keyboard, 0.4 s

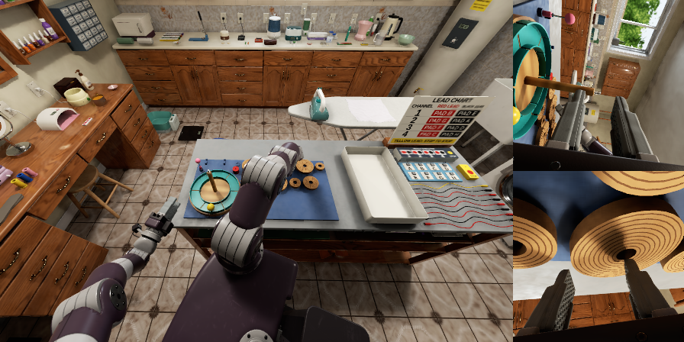R 106 794 694, -34 79 51, -88 -7 -48, 57. L -334 660 351, 30 0 95, -1 -100 1, 31. Base. Head -69 52. Camera 853, 0 79 61, 100 0 0

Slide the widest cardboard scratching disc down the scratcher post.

R> a1 f9
